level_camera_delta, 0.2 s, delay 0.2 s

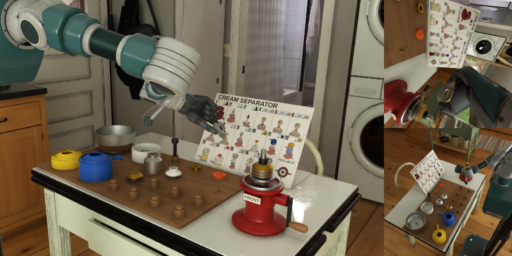R 82 312 1099, 78 51 -37, 38 8 92, 35, tips 15 11 125, 15 79 125, 7 43 68, -10 41 60, -22 41 55. Camera 1329, 0 27 96, 100 -2 0

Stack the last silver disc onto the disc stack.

R531499466490499470485t500505500i500495500m500500500r500500500l500499500
